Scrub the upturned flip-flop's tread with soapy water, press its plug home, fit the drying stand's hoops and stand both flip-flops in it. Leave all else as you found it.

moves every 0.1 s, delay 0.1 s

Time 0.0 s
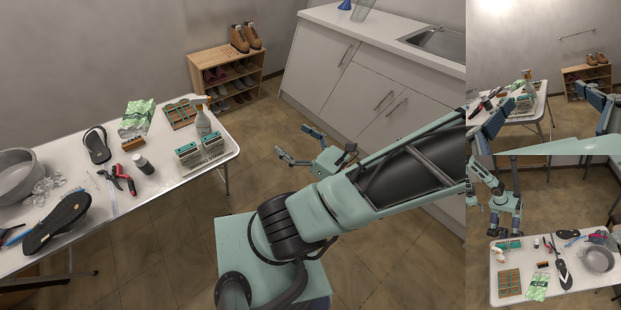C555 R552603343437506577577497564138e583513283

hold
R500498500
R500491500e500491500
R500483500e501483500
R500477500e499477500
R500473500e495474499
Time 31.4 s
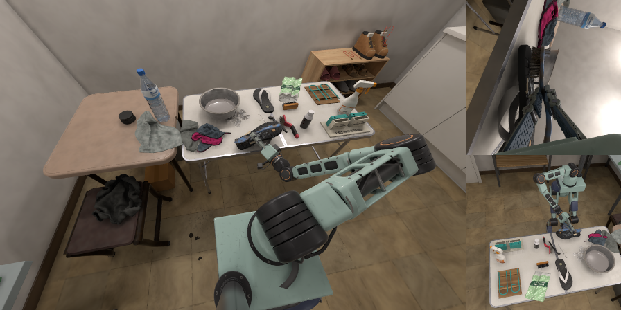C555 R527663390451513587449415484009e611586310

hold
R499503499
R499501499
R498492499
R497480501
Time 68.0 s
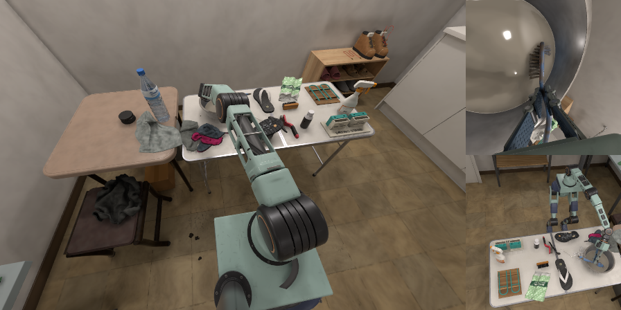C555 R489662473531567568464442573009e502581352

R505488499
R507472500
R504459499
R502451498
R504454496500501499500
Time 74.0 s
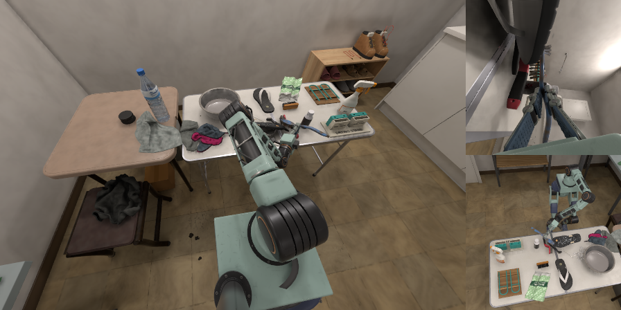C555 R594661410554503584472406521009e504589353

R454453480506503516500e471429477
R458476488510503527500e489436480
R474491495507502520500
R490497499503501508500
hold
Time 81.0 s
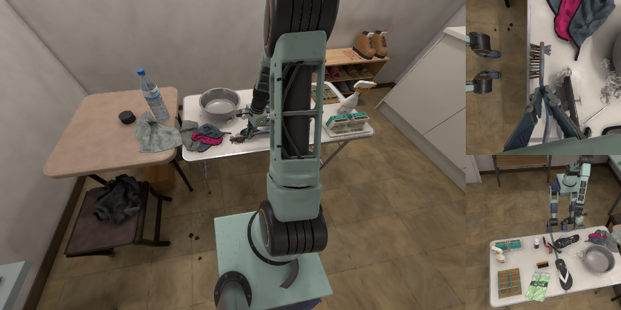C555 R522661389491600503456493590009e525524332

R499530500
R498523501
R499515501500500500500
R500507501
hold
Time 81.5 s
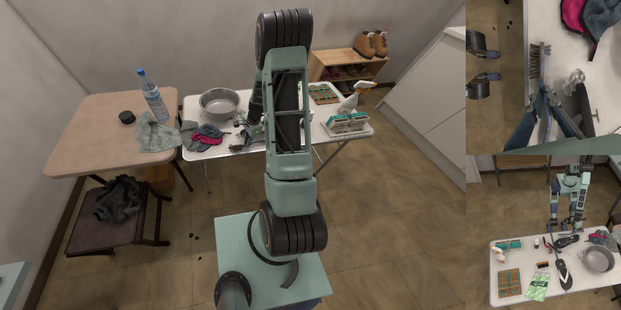C555 R521673389491600502456494590009e525531339

R500502500
hold
hold
R500502500501500499514
hold
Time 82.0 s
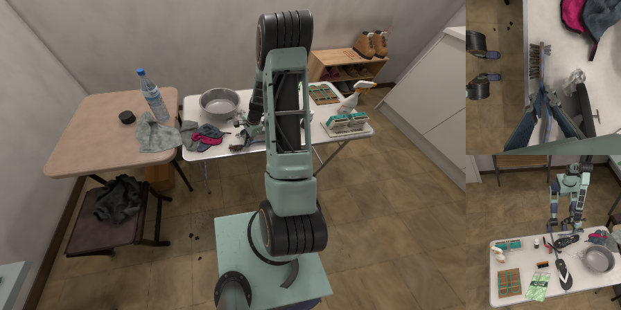C555 R521673389491600502457494590009e525531339

hold
hold
R500494500
R501484500
R500473501
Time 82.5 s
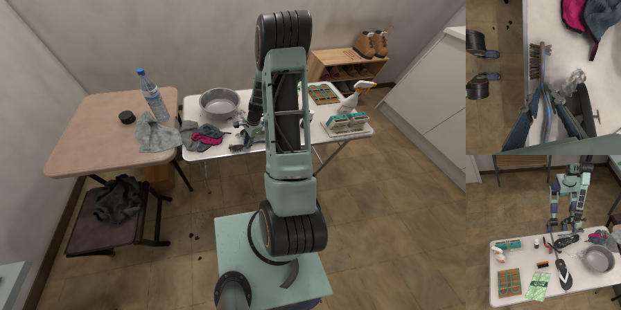C555 R521672389491600503456494590023e525529337

R498465503
R494467507500496499511
R489475513501487497500
R488487516502478495531
R489496517504470493500
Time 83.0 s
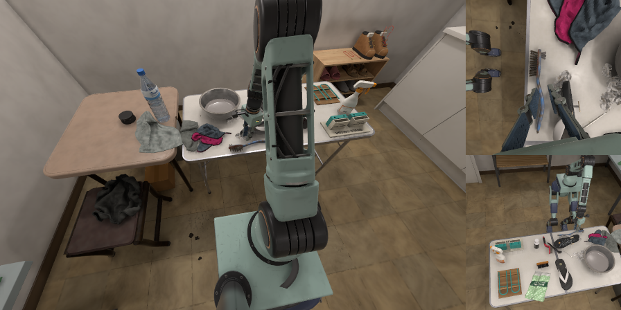C555 R518657393494600504445494583034e521523331

R490501517505465492534
R490502518505463492500
R491503516505467493520
R493503512504476495500
R495504507502485497500
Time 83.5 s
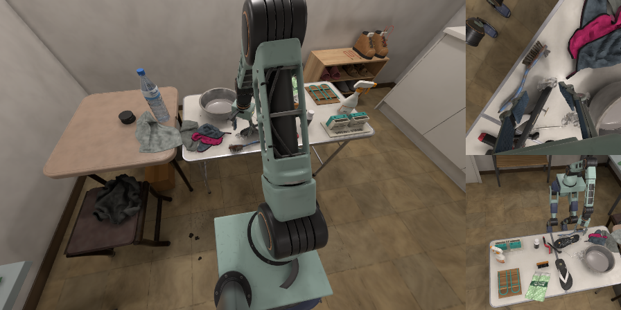C555 R513657402503599512406499535085e518525333

R498506503501493499500
R500505500
hold
R500500500500501500500
hold
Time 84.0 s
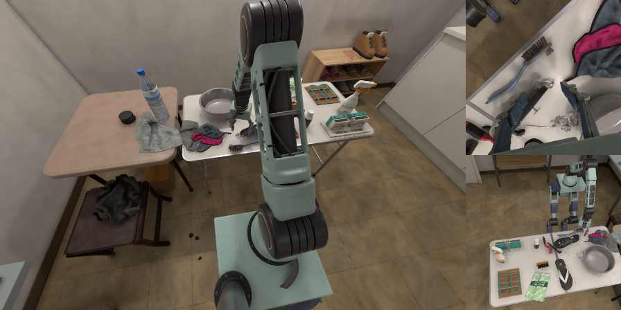C555 R512659403503599514403500526084e518526334

hold
hold
R501508501
R501518502
R501527503
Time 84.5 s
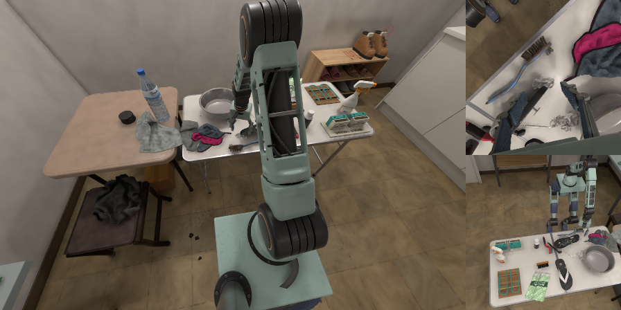C555 R512660403503599513403500526084e518527334

R501529504
R501525504
R501518503
R501512501
R501507501
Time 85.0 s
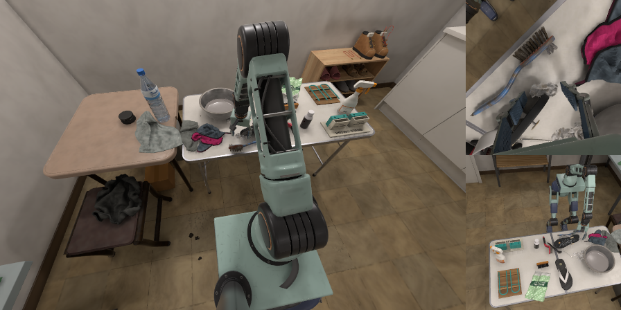C555 R513674405504599513403500526084e517536341

R500503500
hold
R500500500500500500480
hold
hold
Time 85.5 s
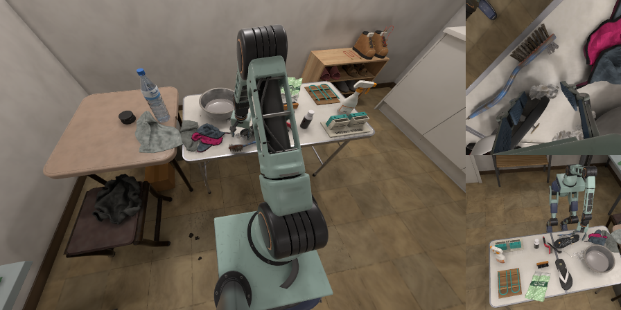C555 R513675405503599513403500526077e517537342

R501500499
hold
hold
hold
hold
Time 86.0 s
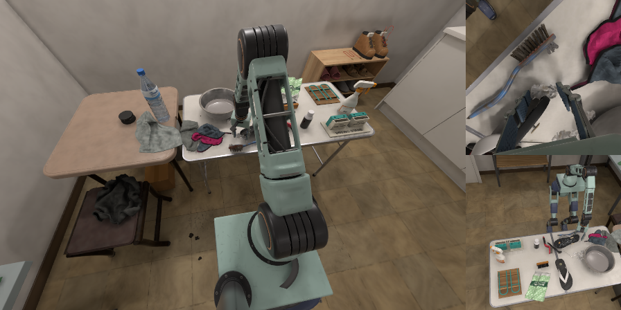C555 R513675405503599514404500526064e517537342

hold
hold
hold
hold
hold
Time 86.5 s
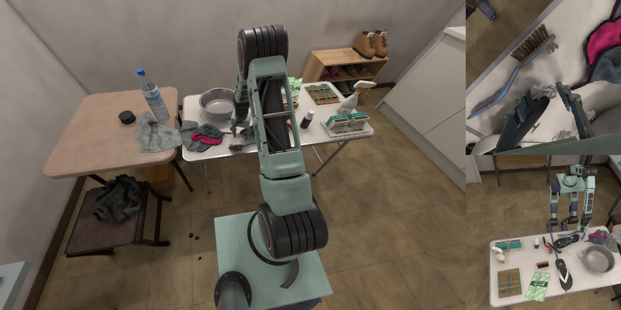C555 R513675405503599514404500526064e517537342

hold
hold
hold
hold
hold
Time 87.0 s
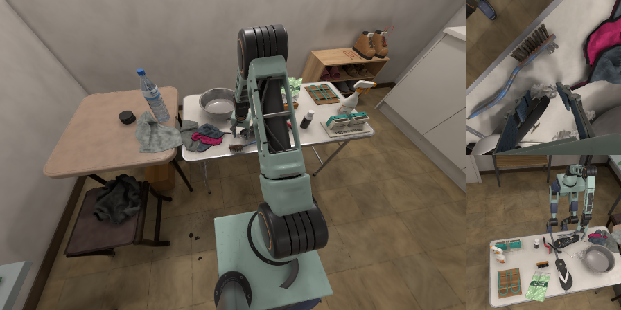C555 R513675405503599514404500526064e517537342

hold
hold
hold
hold
hold
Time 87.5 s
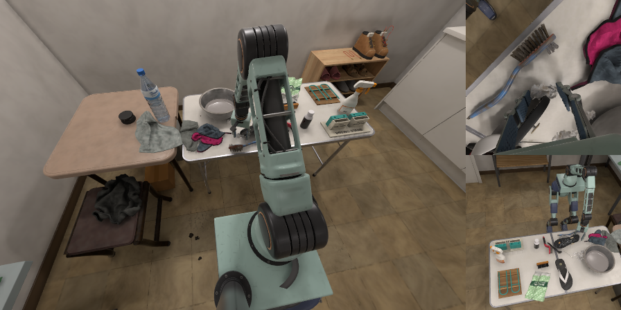C555 R513675405503599514404500526064e517537342

hold
hold
hold
hold
hold
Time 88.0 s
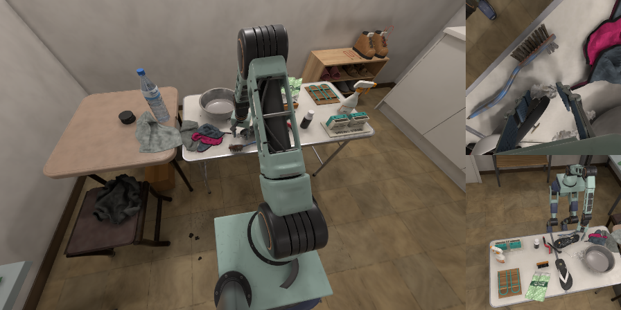C555 R513675405503599514404500526064e517537342

hold
hold
hold
hold
hold
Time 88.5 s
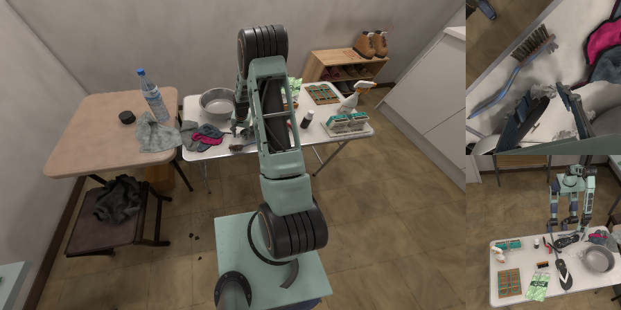C555 R513675405503599514404500526064e517537342

hold
hold
hold
hold
hold
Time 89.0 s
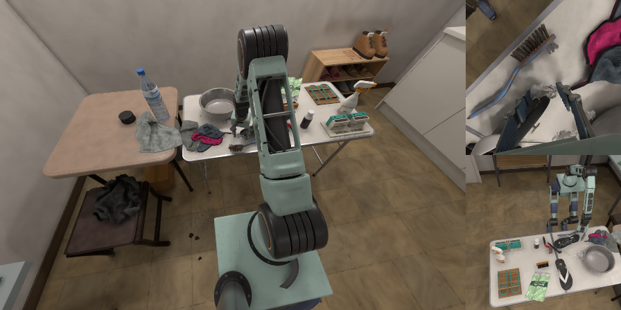C555 R513675405503599514404500526064e517537342

hold
hold
hold
hold
hold
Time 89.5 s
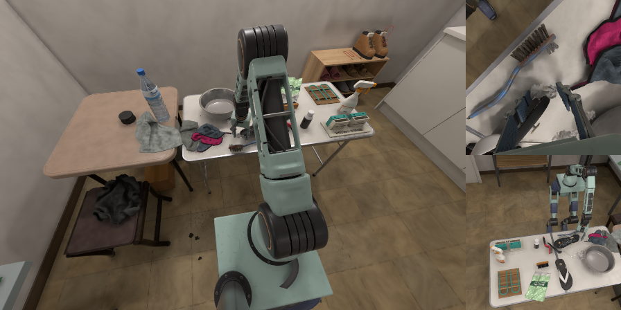C555 R513675405503599514404500526064e517537342

hold
hold
hold
hold
hold
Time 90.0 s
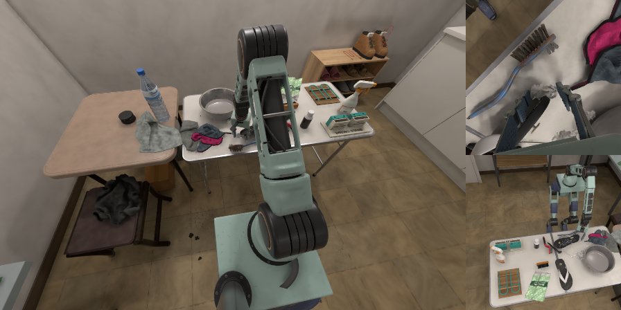C555 R513675405503599514404500526064e517537342

hold
hold
hold
hold
R500501500500500500495
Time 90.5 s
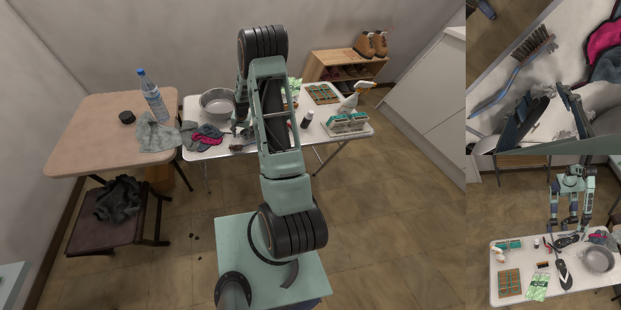C555 R513675405503599514404500526064e517537342

hold
hold
hold
hold
hold
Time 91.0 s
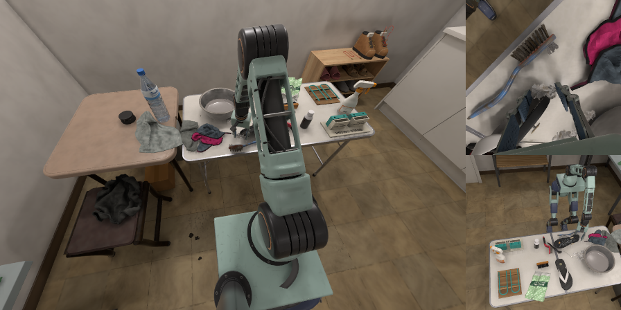C555 R513675405503599514404499526059e517537342

hold
hold
hold
hold
hold
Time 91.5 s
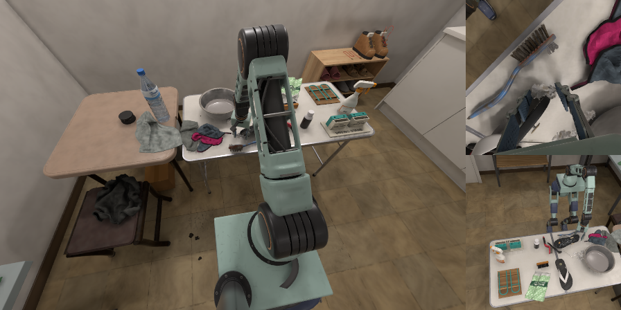C555 R513675405503599514404499526059e517537342

hold
hold
hold
hold
hold
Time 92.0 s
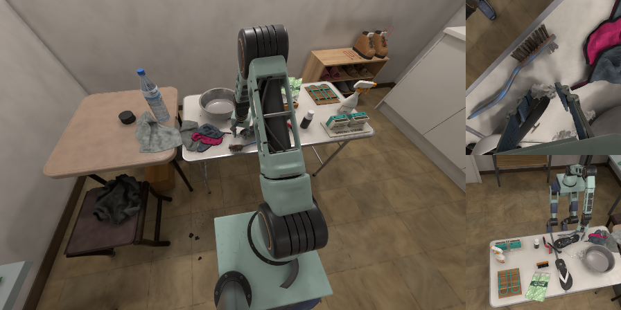C555 R513675405503599514404499526059e517537342

hold
hold
hold
hold
hold
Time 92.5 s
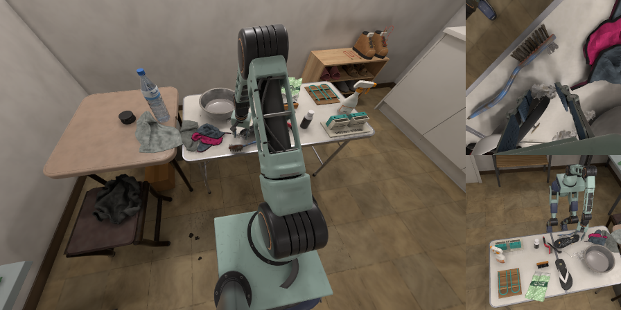C555 R513675405503599514404499526059e517537342

hold
hold
hold
hold
hold
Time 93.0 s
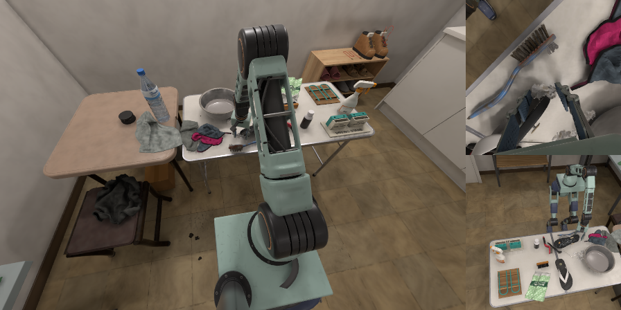C555 R513675405503599514404499526059e517537342

hold
hold
hold
hold
hold
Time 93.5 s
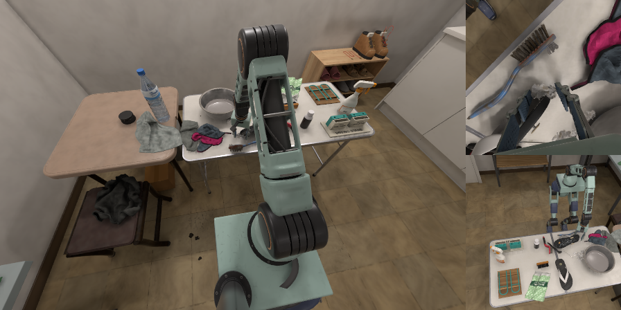C555 R513675405503599514404499526059e517537342

hold
hold
hold
hold
hold
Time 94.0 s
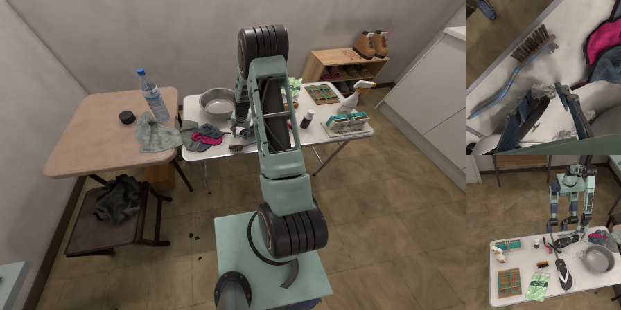C555 R513675405503599514404499526059e517537342

hold
hold
hold
hold
hold
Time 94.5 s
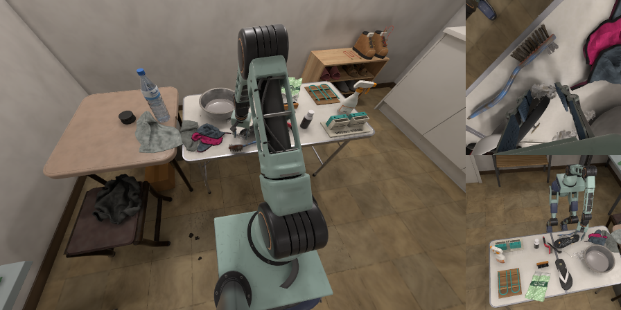C555 R513675405503599514404499526059e517537342

hold
hold
hold
hold
hold
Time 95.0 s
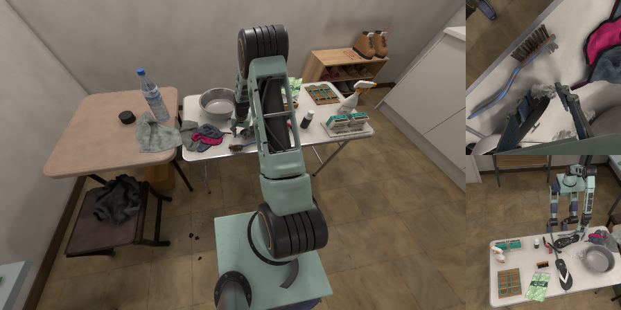C555 R513675405503599514404499526059e517537342

hold
hold
hold
hold
R499500496
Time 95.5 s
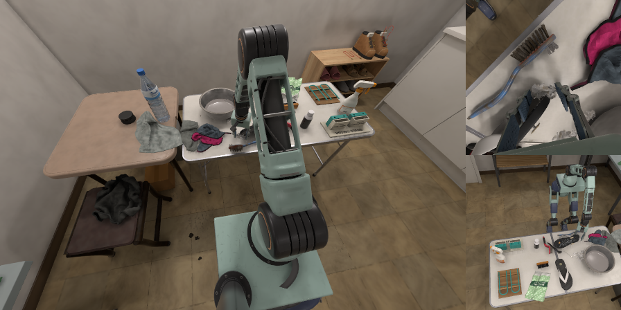C555 R513675405503599514404499526059e517537342

R496498490
R493492487
R493483490
R494474494
R495469499500502500500
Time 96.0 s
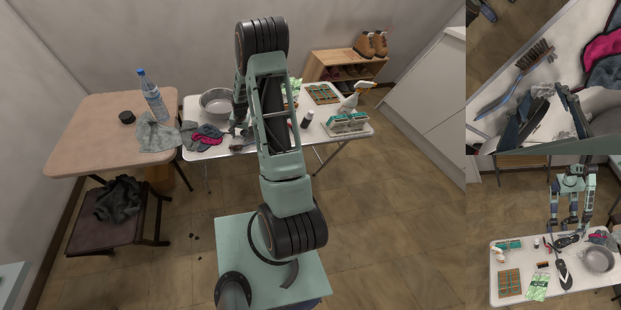C555 R510670400503599514404499526059e515530336

R495470505499509502500
R495476513498519505500
R496483520498527507500
R497487523498531508500e505507507
R498492525499533509500
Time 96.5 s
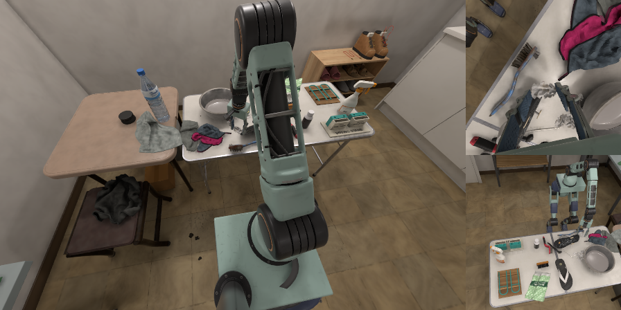C555 R508657406499599511417493555060e516528335

R502499527499533509500
R506506529498534509500
R508512530498534509500
R509514527499530508500
R508512522500524506500
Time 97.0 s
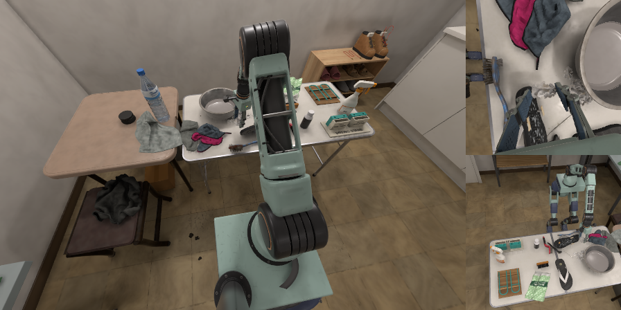C555 R509658420490599510462487592059e518537342

R506508515501516504500
R502504508501509502500
R501501504501504501500
hold
R501501500500500500500
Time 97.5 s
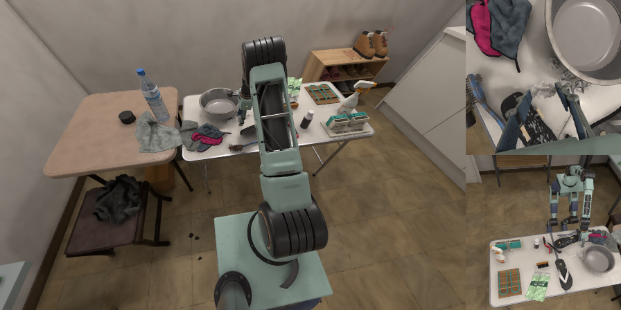C555 R511661427487598512490486598059e519543346

hold
R500500500
hold
hold
R499507501
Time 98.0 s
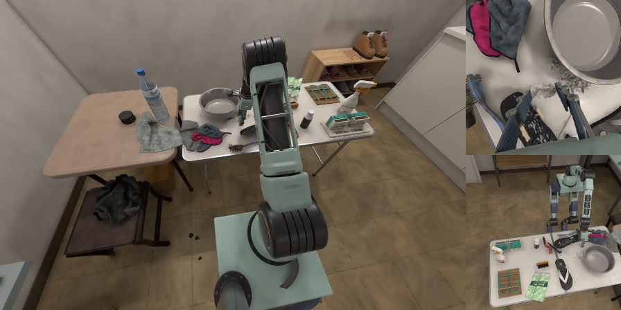C555 R512662427487598512490486599059e520543346

R498514502
R497519502
R497521503
R497519502
R498513502
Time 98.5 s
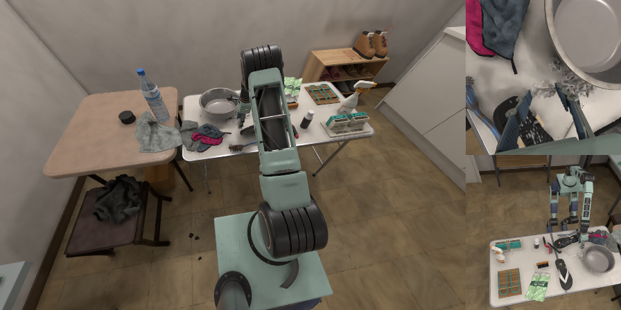C555 R510669428487598512490486599059e519549349

R499507501
R500504500500500500514
R500502500
hold
hold
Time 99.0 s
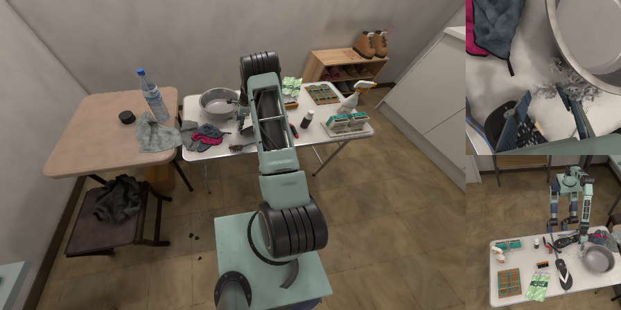C555 R510673429487598512490486599074e519552350

hold
hold
R501492499
R503482498
R504473497
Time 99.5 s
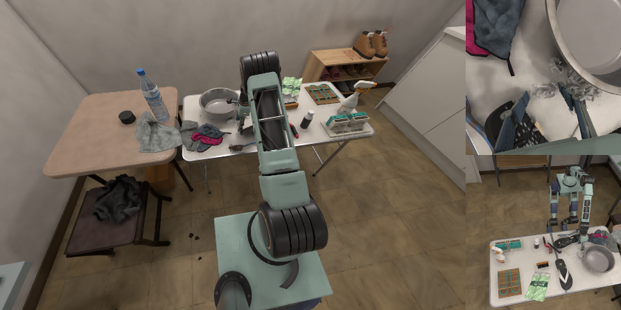C555 R510671428487598512490486599074e519549349

R506467495
R510462494
R515458493500500500495
R523461492502498499500
R530469490504496498486
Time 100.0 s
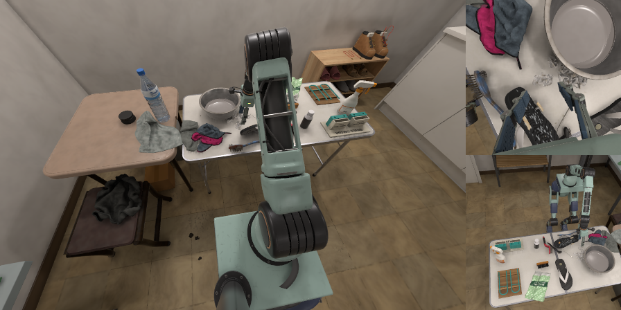C555 R515654426487598513490485598073e521538343

R537480488507493496500
R545486487509491495487
R547489486510491495500
R549489487510491495487
R548489487510490494500
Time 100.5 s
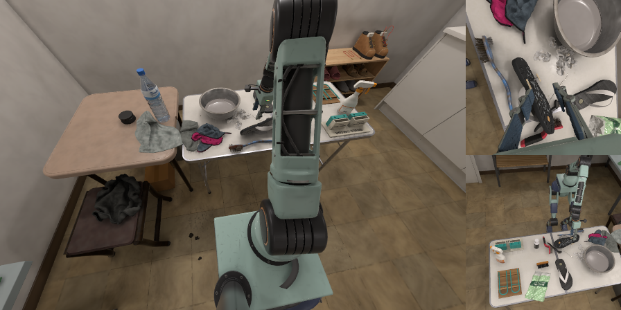C555 R539642419491596528474471592048e535520330

R546491487510490494493
R535497489508493496500
R521504494505496498500
R510507498
R503506499
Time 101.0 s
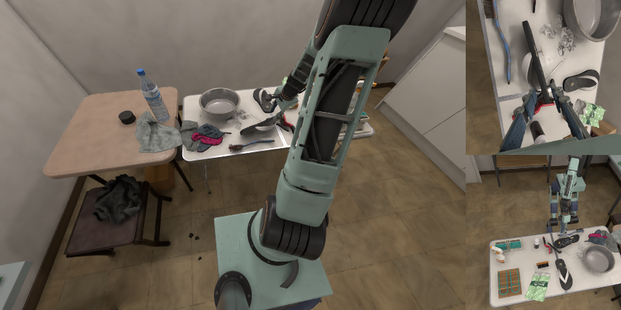C555 R557640414494591541460460583037e548516323

R500504500
hold
hold
hold
R500507504500500500497
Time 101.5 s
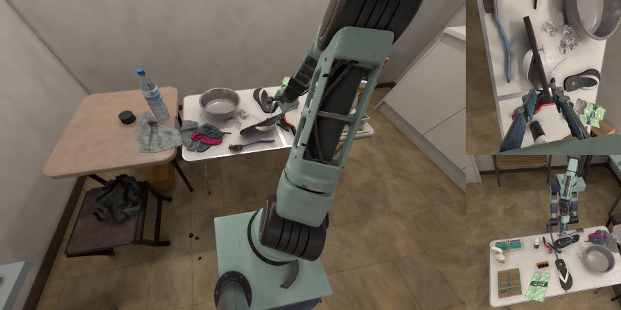C555 R558641414494591541460460583037e548517323

R501515508500500500495
R501522511
R501523513
R500521512
R499518508
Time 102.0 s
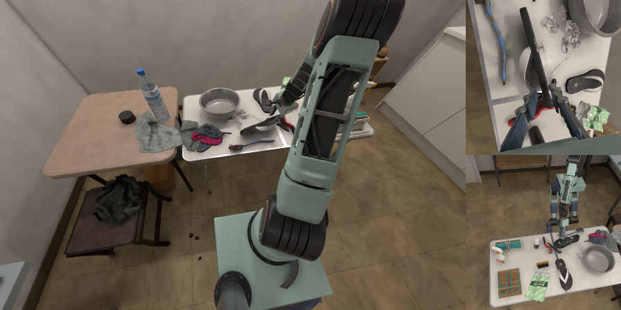C555 R558651419494591540460461583032e550525331

R499512505
R500506503
R500502501
hold
R500500500
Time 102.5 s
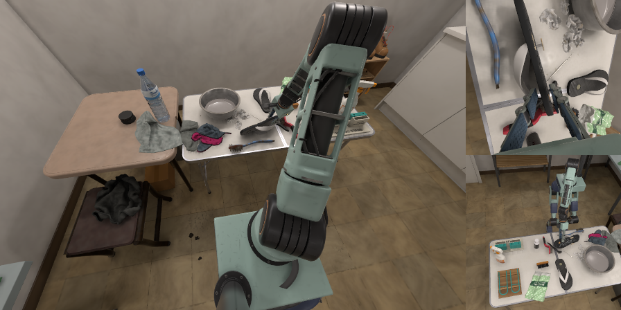C555 R558655421494591541460460583032e551528334

R500500500500500500477
hold
hold
hold
hold
